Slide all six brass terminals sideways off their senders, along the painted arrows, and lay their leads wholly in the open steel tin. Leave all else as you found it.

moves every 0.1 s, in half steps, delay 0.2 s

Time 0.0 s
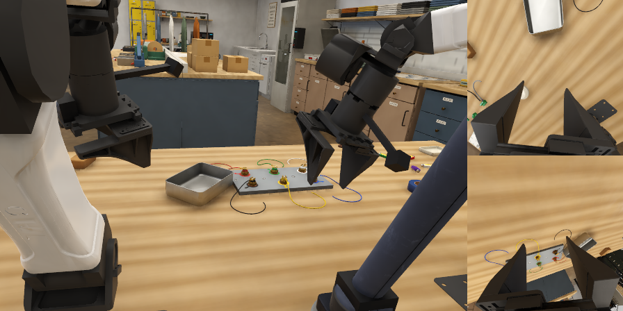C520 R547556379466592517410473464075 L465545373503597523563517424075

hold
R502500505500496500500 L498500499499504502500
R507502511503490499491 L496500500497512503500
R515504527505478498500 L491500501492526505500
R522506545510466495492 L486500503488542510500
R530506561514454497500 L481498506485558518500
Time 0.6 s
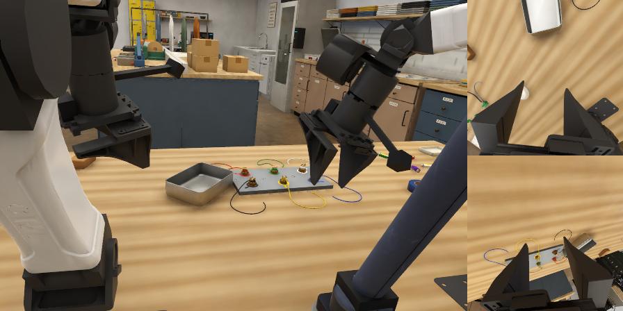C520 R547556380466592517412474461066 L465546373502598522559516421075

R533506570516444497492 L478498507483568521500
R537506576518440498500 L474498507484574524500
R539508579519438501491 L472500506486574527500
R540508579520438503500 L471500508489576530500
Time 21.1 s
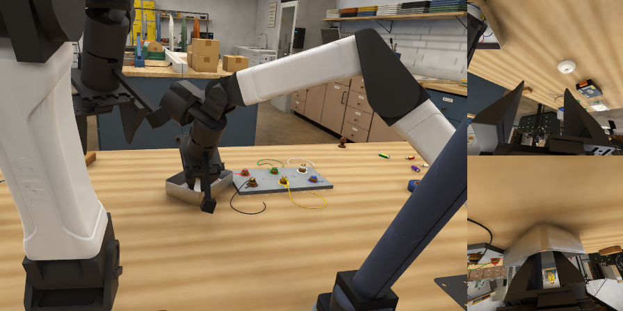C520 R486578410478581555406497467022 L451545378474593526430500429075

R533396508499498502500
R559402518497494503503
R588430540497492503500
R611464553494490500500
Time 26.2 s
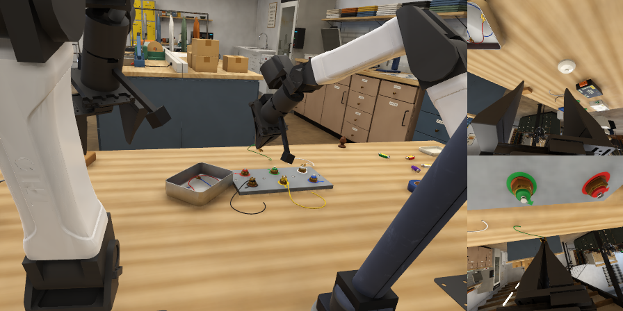C520 R522568459462571560412494452002 L451545378474593526430500429075

R501480503
R501468496502500501500
R505444487499502497500
R507420475497502497500
R502396460495500496500
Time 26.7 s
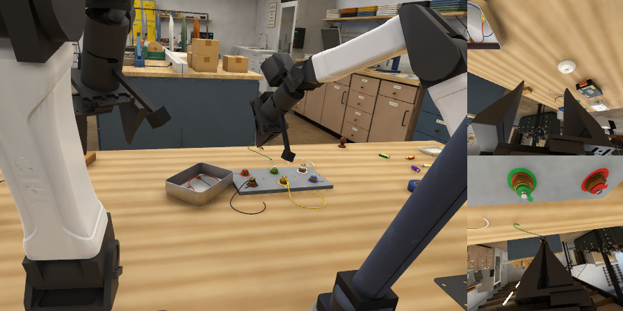C520 R523565458462571560412494452002 L451545378474593526430500429075

R499384446493500495500
R486384430494500493500
R476394416496500494500
R457416405
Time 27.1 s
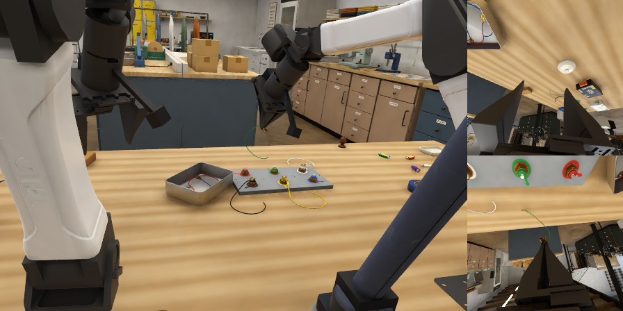C520 R523549451465574557412495453002 L451545378474593526430500429075

R443436397
R427460393504498501500
R418476394507498505500
R414488395509498505500
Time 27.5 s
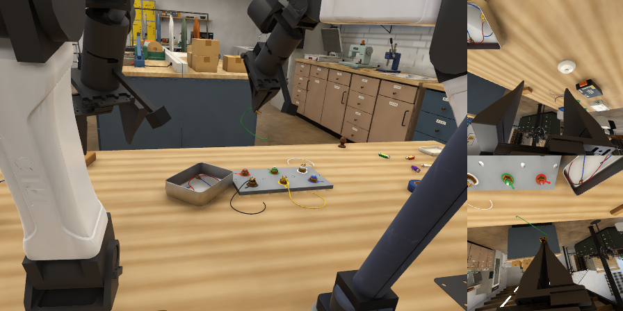C520 R515537435467576556412496452002 L451545378474593526430500429075

R415492397509500505500
R420494406507500505500
R430500420506500502500
R446506439504500500500
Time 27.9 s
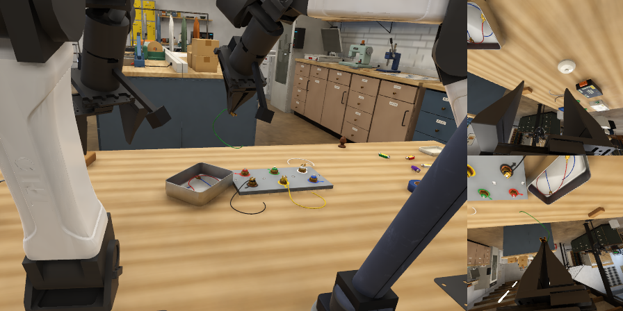C520 R500535417464572559413496451002 L451545378474593526430500429075

R465506457504500500500
R479504475
R492504488
hold
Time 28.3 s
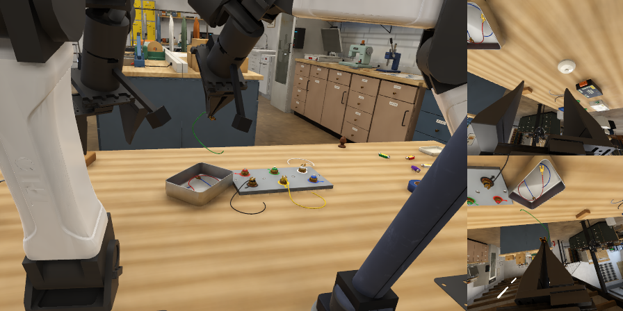C520 R492535407462570561413496451002 L451545378474593526430500429075

hold
hold
hold
hold
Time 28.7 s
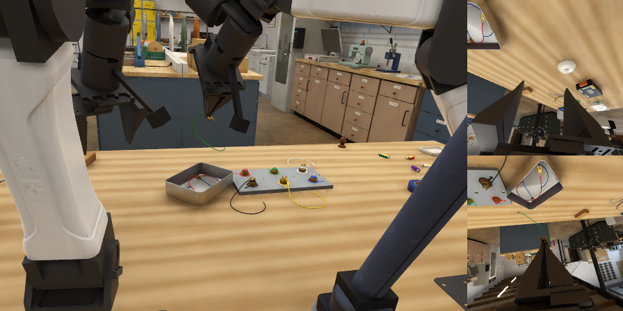C520 R491534406462570561413496451002 L451545378474593526430500429075

hold
hold
hold
hold
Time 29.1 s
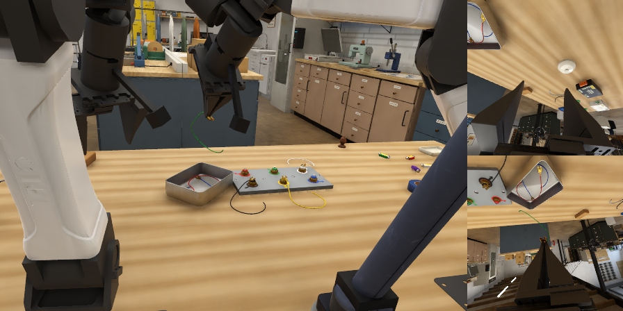C520 R491534406462570561413496450002 L451545378474593526430500429075

hold
hold
hold
R499508502
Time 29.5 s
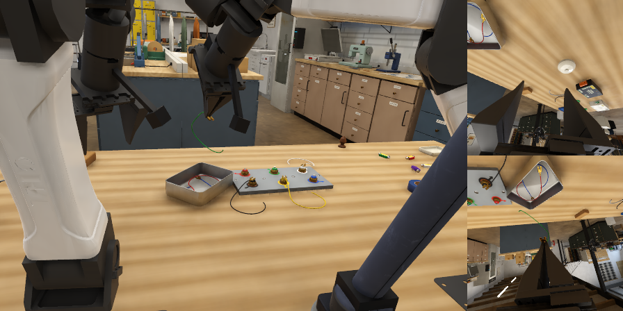C520 R491534406462570561413496450002 L451545378474593526430500429075

R499514502497500497500
R498526499495500496500
R501546498493500495500
R502566501489500494500
R496592505486500492500
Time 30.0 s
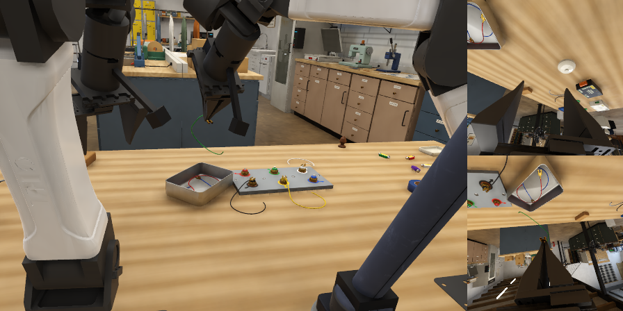C520 R491537406463571560413496450002 L451545378474593526430500429075

R490604509484500492500
R482610513482500491500
R478612513481500488500
R480610514485500490500
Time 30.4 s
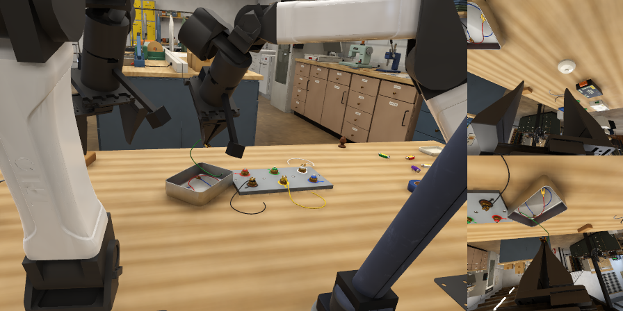C520 R490551407466577554413496451002 L451545378474593526430500429075

R483602511488500493500
R491588507491502496500
R494574504
R499562502496500499500
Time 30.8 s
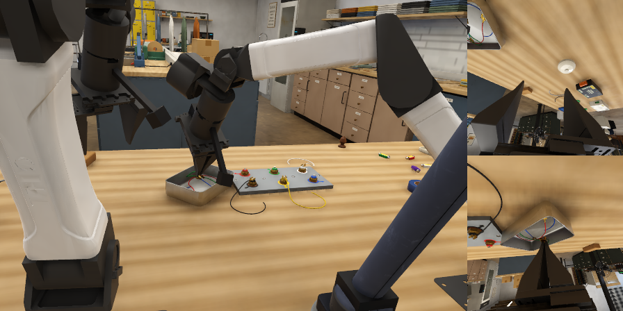C520 R487569409471583547413497451002 L451545378474593526430500429075

R502548501496500499520
R504532501
hold
R502514501
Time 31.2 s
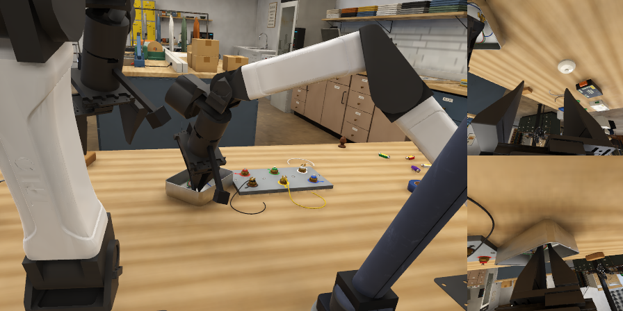C520 R486578409471584545413496451020 L451545378474593526430500429075

hold
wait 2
R502498501
R503480499
R504448495
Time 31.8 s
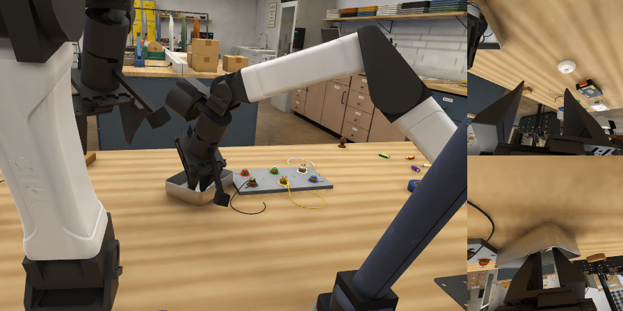C520 R487579409471584545413496451022 L451545378474593526430500429075

R512418496498504499500
R534400506500516500500
R560400516501528503503
R590428532502542501500
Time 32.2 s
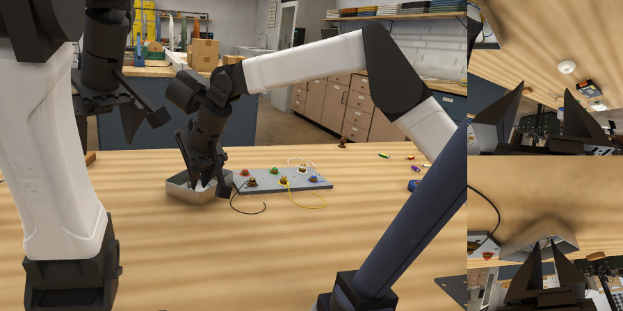C520 R488573409473585545413497451022 L451545378474593526430500429075

R610460548502552501500
R622488555501558498500
R629500555499560497500
R629502555499562497500
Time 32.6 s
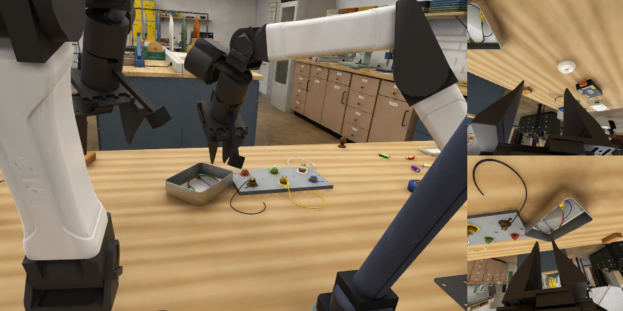C520 R500560413482585550404497471025 L451545378474593526430500429075

R627500555499562497500
R625498554499562497500
R628498553498560499503
R629500553498562499500
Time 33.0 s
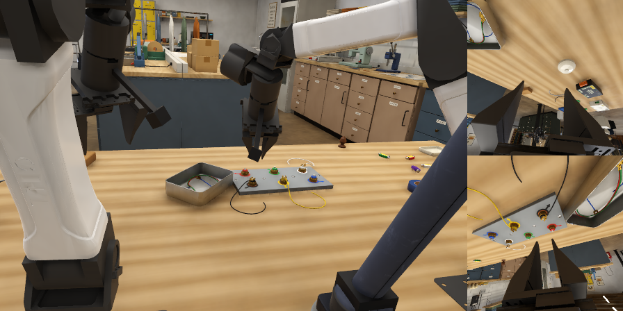C520 R522561423502585552400498507025 L451545378474593526430500429075

R630502551498562499500
R626504550499560497500
R618506549499556497500
R589514547498544499500
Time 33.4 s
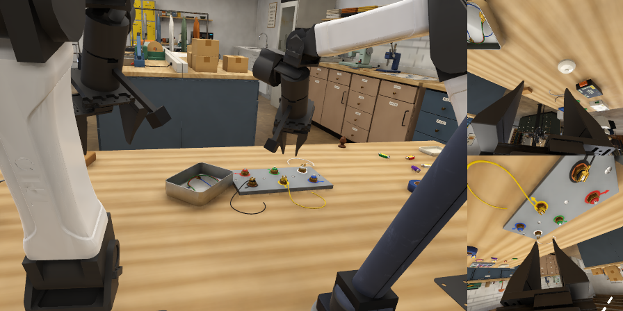C520 R543561433521586547409499542028 L451545378474593526430500429075

R556526545498532499500
R524532539
R504532529
R494528521
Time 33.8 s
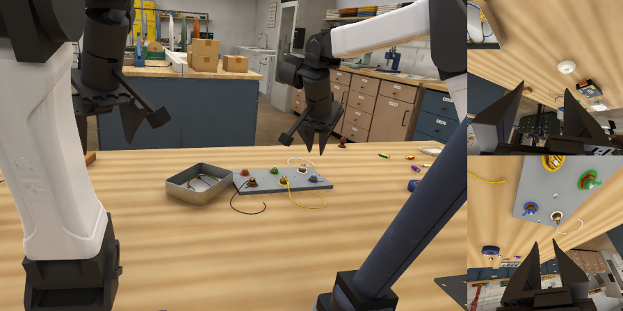C520 R559563441533586539424500565028 L451545378474593526430500429075

R493522519
R494514515502502501500
hold
hold
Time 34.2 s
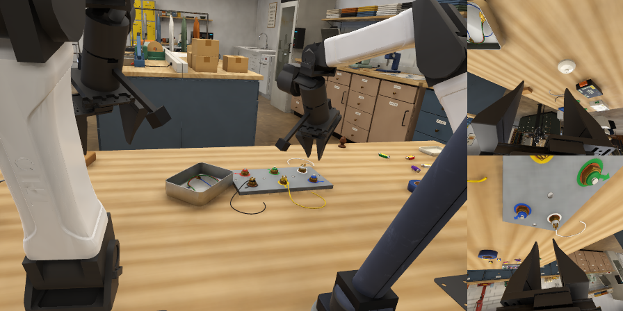C520 R559568445535586537426501567028 L451545378474593526430500429075

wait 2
R495512513
R490520520502504501500
R488526521
R490526520
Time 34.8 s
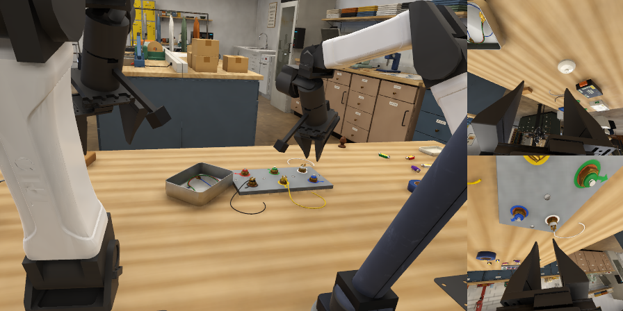C520 R558569446535586537426501567028 L451545378474593526430500429075

R493524519
R491522518
R494516515
R496510509500500500500
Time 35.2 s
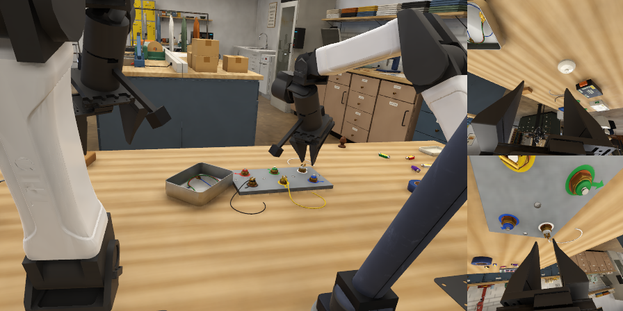C520 R556573449535586537427500568028 L451545378474593526430500429075

hold
R500502504500500500472
hold
hold
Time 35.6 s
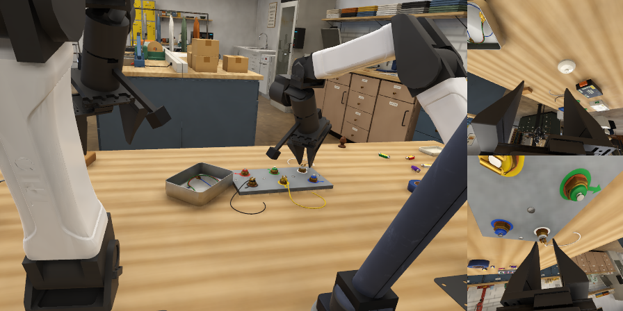C520 R556575450535586537427500568028 L451545378474593526430500429075

hold
hold
hold
R516496519508504495500
R534488534515508489500
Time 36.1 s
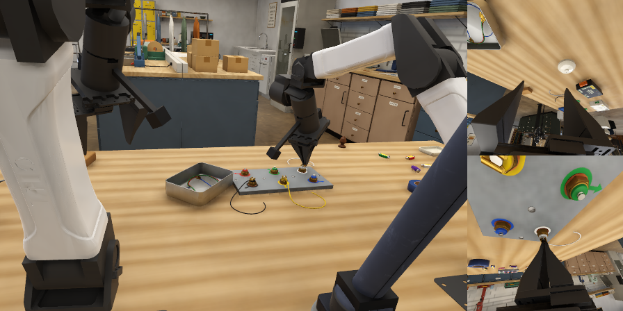C520 R556575450535586537427501568002 L451545378474593526430500429075

R550482549521510484500
R562476562527514480500
R573470573532516478500
R581464580535518475500
R587462586538520472500
R589458587540522474500
R554466555525514484500
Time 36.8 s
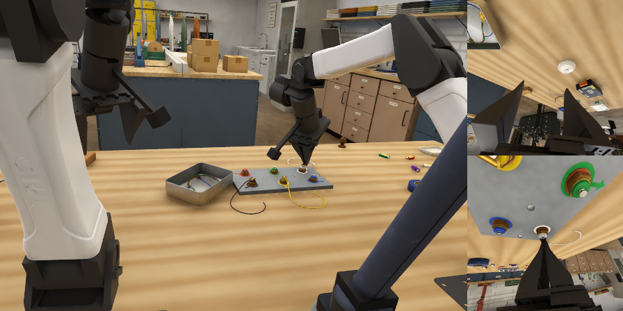C520 R559575453540582540428501569002 L451545378474593526430500429075

R515480523514504492500
R498488510
hold
hold
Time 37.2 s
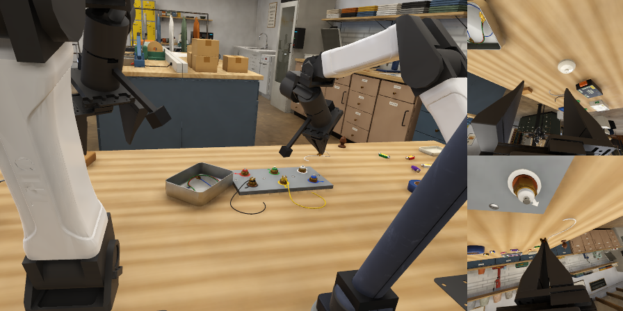C520 R569570462550573547434497575002 L451545378474593526430500429075

R493484502503492499500
R490470498502484501500
R483448489499470504500
R475426482493456506500
R463402473490438509500
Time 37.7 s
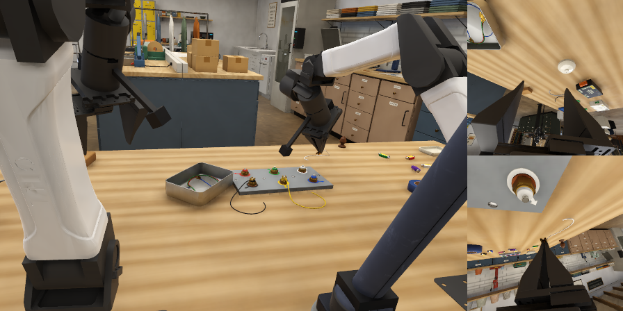C520 R568569462548573549431497572002 L451545378474593526430500429075

R457390467488428508500
R450392462487422506500
R443402459488420504500
R433416456493418502500
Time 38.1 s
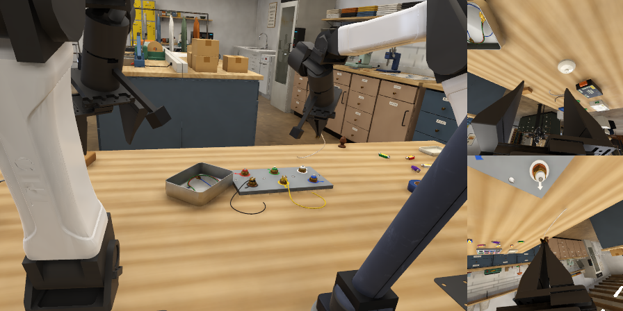C520 R563554458528577557412497548002 L451545378474593526430500429075

R427428451496418500500
R419442448500418500500
R415454448503418503500
R408468444505418504500
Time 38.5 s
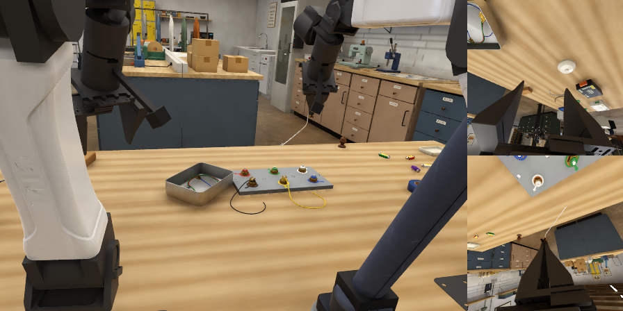C520 R552541450499581558400498501002 L451545378474593526430500429075

R402476443508418507500
R399488440510418508500
R399496440510420508500
R399500438507420509500
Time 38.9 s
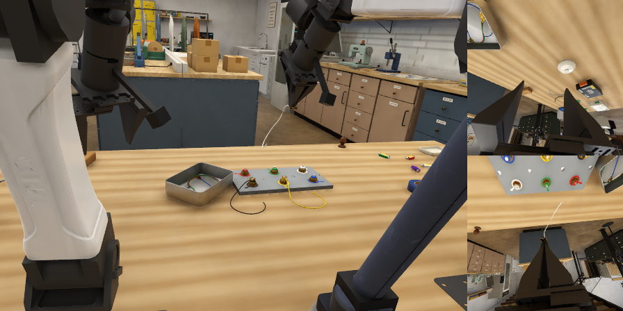C520 R536535441470580552411496454002 L451545378474593526430500429075

R397496438507420511500
R398500436505418510500
R397500439505420510500
R406502443503426510500
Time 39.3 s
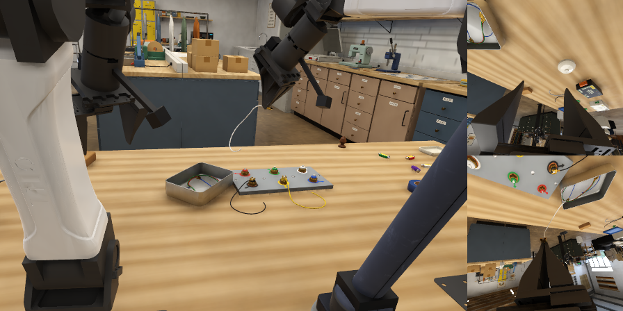C520 R519534431445576535442495418002 L451545378474593526430500429075

R418500450501434509500
R440500460500450506500
R457500471500466504500
R477502483499482502500
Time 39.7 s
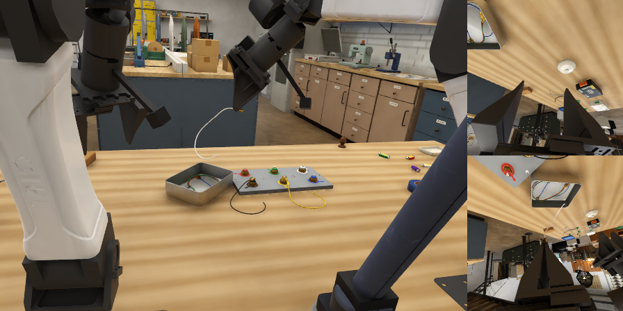C520 R503534421431572508484495401002 L451545378474593526430500429075

hold
hold
hold
hold
